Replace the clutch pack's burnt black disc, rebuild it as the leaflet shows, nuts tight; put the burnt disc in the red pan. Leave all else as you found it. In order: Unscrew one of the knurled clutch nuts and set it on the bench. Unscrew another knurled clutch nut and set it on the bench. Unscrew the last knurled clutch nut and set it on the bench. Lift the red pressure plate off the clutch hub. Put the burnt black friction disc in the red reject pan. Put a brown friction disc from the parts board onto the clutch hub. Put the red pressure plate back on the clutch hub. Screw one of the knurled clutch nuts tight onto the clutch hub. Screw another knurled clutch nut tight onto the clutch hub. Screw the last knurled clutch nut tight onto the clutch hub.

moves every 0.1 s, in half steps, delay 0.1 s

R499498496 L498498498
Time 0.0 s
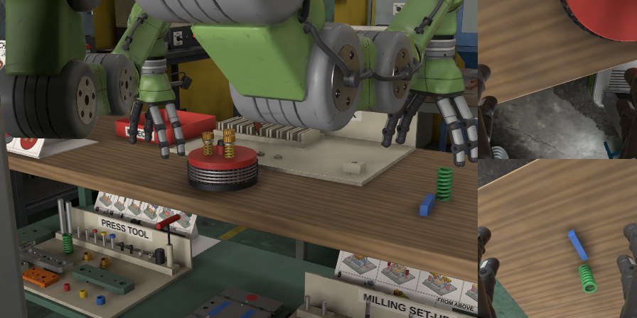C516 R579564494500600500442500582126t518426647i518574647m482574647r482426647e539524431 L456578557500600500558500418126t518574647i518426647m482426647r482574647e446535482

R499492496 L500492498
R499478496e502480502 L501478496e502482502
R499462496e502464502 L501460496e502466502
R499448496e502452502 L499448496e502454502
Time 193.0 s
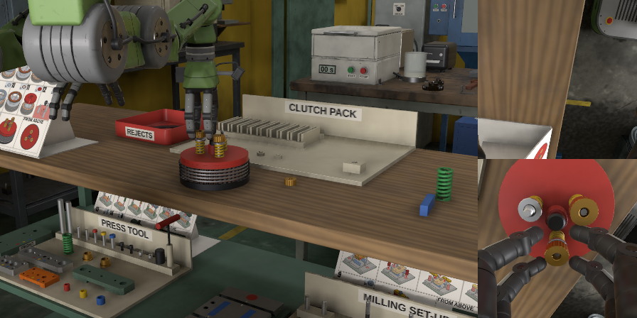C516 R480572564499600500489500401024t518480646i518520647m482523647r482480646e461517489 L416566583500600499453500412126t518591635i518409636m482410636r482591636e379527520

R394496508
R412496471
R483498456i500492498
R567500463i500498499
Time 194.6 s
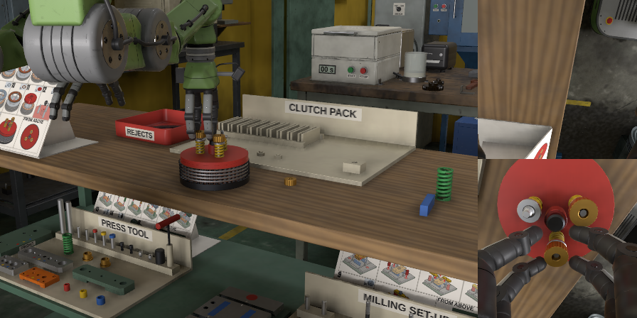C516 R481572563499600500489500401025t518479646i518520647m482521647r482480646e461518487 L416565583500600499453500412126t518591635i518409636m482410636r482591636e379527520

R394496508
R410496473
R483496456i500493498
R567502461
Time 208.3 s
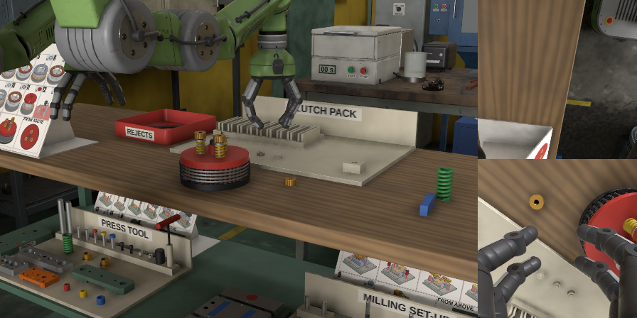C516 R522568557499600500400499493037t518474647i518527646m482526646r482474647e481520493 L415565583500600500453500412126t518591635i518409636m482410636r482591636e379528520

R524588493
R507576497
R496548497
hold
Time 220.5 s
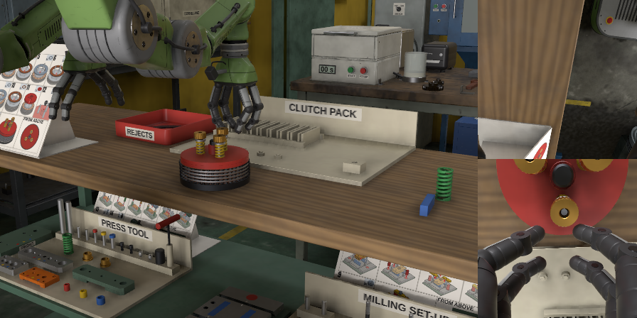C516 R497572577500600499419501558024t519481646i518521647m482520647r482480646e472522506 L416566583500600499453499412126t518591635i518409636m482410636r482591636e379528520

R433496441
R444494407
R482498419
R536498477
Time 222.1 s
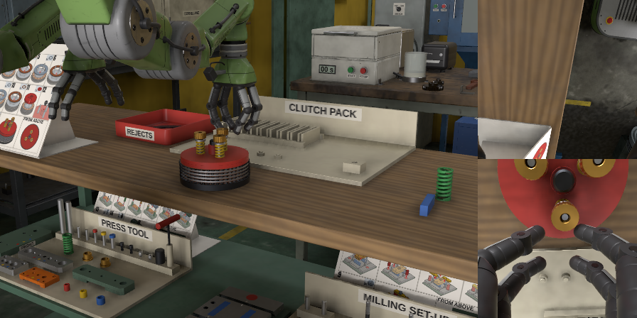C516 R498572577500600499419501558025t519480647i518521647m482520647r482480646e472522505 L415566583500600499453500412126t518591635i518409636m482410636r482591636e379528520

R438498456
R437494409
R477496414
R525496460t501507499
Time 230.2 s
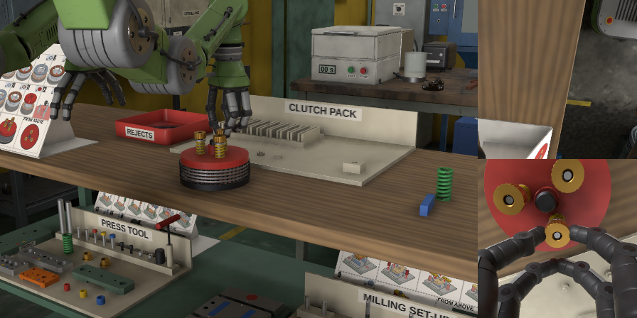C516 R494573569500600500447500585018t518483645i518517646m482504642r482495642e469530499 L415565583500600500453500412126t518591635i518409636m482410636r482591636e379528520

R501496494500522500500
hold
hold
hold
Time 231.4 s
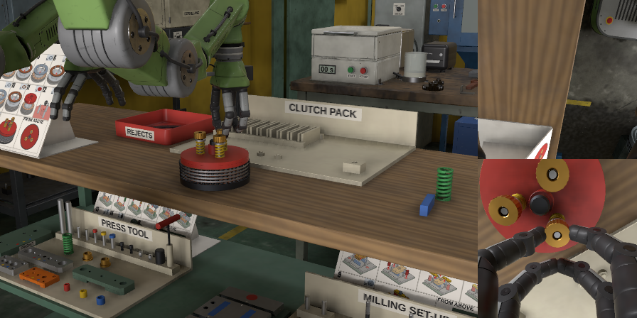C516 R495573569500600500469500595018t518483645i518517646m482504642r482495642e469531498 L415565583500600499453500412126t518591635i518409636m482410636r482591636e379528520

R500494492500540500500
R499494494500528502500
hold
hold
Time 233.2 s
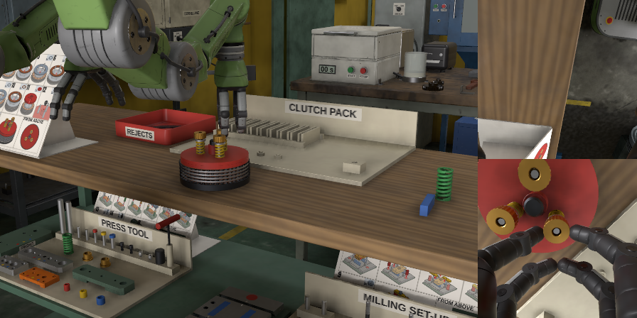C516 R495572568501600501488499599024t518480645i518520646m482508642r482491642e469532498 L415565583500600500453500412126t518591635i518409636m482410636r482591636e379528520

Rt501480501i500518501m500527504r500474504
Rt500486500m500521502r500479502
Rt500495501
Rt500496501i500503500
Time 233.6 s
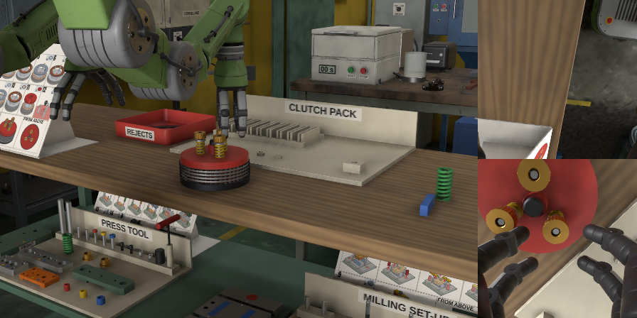C516 R495572568501600501488499599056t518464646i518537647m482534646r482466646e469531498 L415565583500600499453500412126t518591635i518409636m482410636r482591636e379528520

Rt500496501
hold
Rt500495501
Rt500494501
hold
Rt500493500m500501500
R497492493
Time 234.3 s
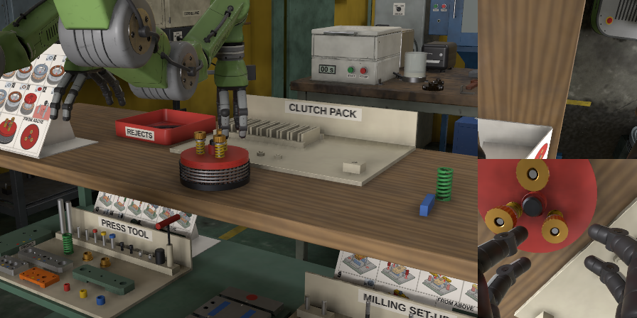C516 R496572568501600501488500599059t518464647i518538647m482537646r482463646e469531498 L415565583500600499453500412126t518591635i518409636m482410636r482591636e379528520

R495470493t500493500
R499452484t501492500
R511452455
R525468428t500501500
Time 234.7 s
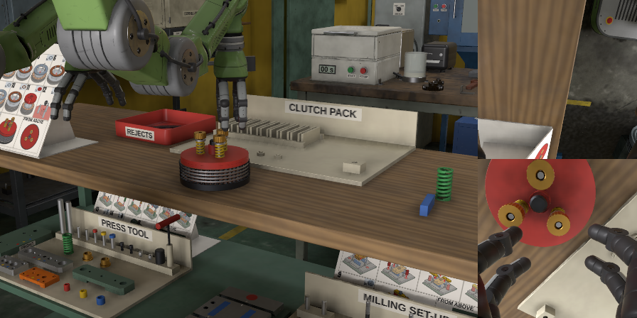C516 R496565565501600501487499599066t519457647i518538647m482538646r482463646e469529496 L415565583500600499453500412126t518591635i518409636m482410636r482591636e379528520

R535486409t500505500
R543496403498500502500
R543500403
R540500404
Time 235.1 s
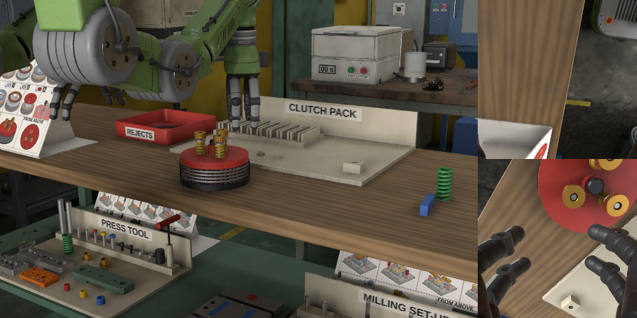C516 R504563546500600501487499599061t519461647i518538647m482538646r482463646e470530482 L415565583500600499453500412126t518591635i518409636m482410636r482591636e379528520

R539500404t500501500
R537500410
R530500425
R521500447
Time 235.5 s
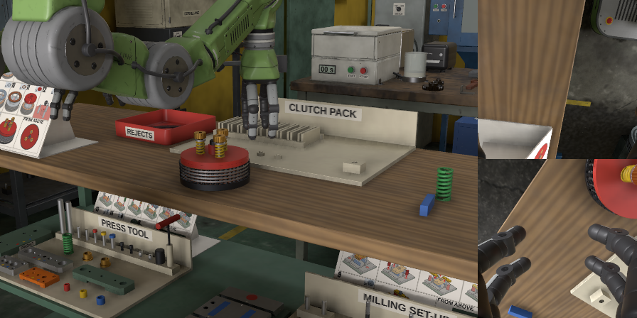C516 R511563528500600501487499599061t519462647i518538647m482538646r482463646e468529470 L415565583500600499453500412126t518591635i518409636m482410636r482591636e379528520

R510500471
hold
hold
R500498500
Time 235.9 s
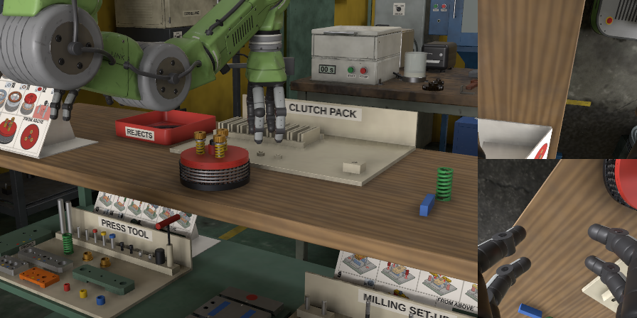C516 R512564525500600500487500599060t519462647i518538647m482538646r482463646e468529468 L416565583500600499453500412126t518591635i518409636m482410636r482591636e379528520

hold
hold
hold
hold
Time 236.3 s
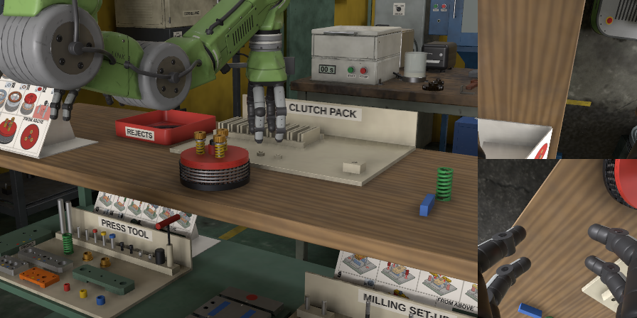C516 R512564525500600500487500599060t519462647i518538647m482538646r482463646e468529468 L415565583500600500453500412126t518591635i518409636m482410636r482591636e379528520

hold
hold
hold
hold
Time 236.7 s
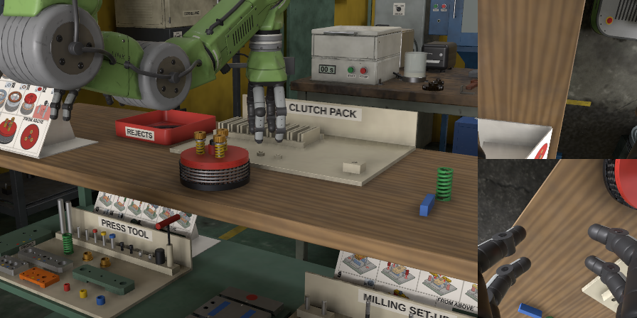C516 R512564525500600500487500599060t519462647i518538647m482538646r482463646e468529468 L416565583500600500453500412126t518591635i518409636m482410636r482591636e379528520

done
